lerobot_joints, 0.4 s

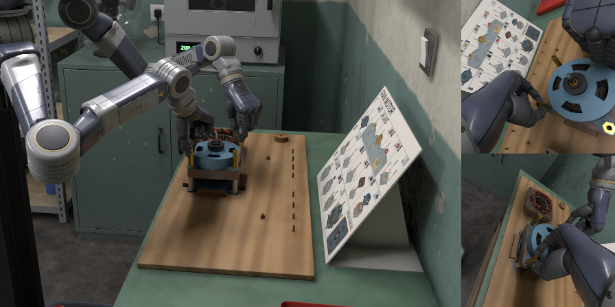R joints 44 58 -81 102 74 -69 -23, 435 -53 127, 0 -1 -100, 28 96 -1, 0, tips 15 36 124, 16 58 125, 6 44 67, -10 40 59, -21 40 53. L joints 22 44 -47 87 43 -80 -13, 546 58 126, -1 0 -100, -69 72 0, 0, tips 14 -36 123, 16 -58 125, 6 -43 67, -10 -41 59, -21 -40 53. Torso joints 645. Base. Camera 658 -1272 643, -9 92 -39, 99 11 2
{"right_j1.pos": 44.3, "right_j2.pos": 58.5, "right_j3.pos": -81.3, "right_j4.pos": 101.9, "right_j5.pos": 73.8, "right_j6.pos": -69.5, "right_j7.pos": -23.2, "right_grip.pos": 0, "right_thumb_x.pos": 15.2, "right_thumb_y.pos": 36.1, "right_thumb_z.pos": 123.6, "right_index_x.pos": 15.9, "right_index_y.pos": 57.7, "right_index_z.pos": 124.7, "right_middle_x.pos": 6.3, "right_middle_y.pos": 44.1, "right_middle_z.pos": 66.9, "right_ring_x.pos": -9.7, "right_ring_y.pos": 40.2, "right_ring_z.pos": 58.7, "right_little_x.pos": -21.3, "right_little_y.pos": 39.8, "right_little_z.pos": 53.4, "left_j1.pos": 22.3, "left_j2.pos": 44.0, "left_j3.pos": -46.9, "left_j4.pos": 86.6, "left_j5.pos": 43.4, "left_j6.pos": -79.7, "left_j7.pos": -13.4, "left_grip.pos": 0, "left_thumb_x.pos": 13.8, "left_thumb_y.pos": -35.8, "left_thumb_z.pos": 123.4, "left_index_x.pos": 16.1, "left_index_y.pos": -57.7, "left_index_z.pos": 124.8, "left_middle_x.pos": 6.4, "left_middle_y.pos": -43.5, "left_middle_z.pos": 67.1, "left_ring_x.pos": -9.6, "left_ring_y.pos": -40.5, "left_ring_z.pos": 58.8, "left_little_x.pos": -21.1, "left_little_y.pos": -39.9, "left_little_z.pos": 53.3, "t1.pos": 645.0, "forward.pos": 0.0, "left.pos": 0.0, "turn_left.pos": 0.0}

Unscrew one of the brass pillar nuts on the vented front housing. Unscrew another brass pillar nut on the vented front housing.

{"right_j1.pos": 33.8, "right_j2.pos": 63.3, "right_j3.pos": -76.3, "right_j4.pos": 84.1, "right_j5.pos": 95.5, "right_j6.pos": -83.2, "right_j7.pos": -65.0, "right_grip.pos": 0, "right_thumb_x.pos": 16.2, "right_thumb_y.pos": 50.2, "right_thumb_z.pos": 118.8, "right_index_x.pos": 17.8, "right_index_y.pos": 44.4, "right_index_z.pos": 119.3, "right_middle_x.pos": 6.4, "right_middle_y.pos": 44.1, "right_middle_z.pos": 63.2, "right_ring_x.pos": -9.7, "right_ring_y.pos": 41.5, "right_ring_z.pos": 56.3, "right_little_x.pos": -21.4, "right_little_y.pos": 41.1, "right_little_z.pos": 50.9, "left_j1.pos": 15.1, "left_j2.pos": 39.6, "left_j3.pos": -47.5, "left_j4.pos": 93.7, "left_j5.pos": 13.8, "left_j6.pos": -86.1, "left_j7.pos": 27.9, "left_grip.pos": 0, "left_thumb_x.pos": 17.0, "left_thumb_y.pos": -49.5, "left_thumb_z.pos": 118.2, "left_index_x.pos": 18.1, "left_index_y.pos": -43.7, "left_index_z.pos": 118.9, "left_middle_x.pos": 6.4, "left_middle_y.pos": -44.6, "left_middle_z.pos": 63.4, "left_ring_x.pos": -10.4, "left_ring_y.pos": -41.3, "left_ring_z.pos": 57.1, "left_little_x.pos": -21.2, "left_little_y.pos": -40.9, "left_little_z.pos": 51.3, "t1.pos": 644.8, "forward.pos": -0.2, "left.pos": 0.2, "turn_left.pos": 0.0}
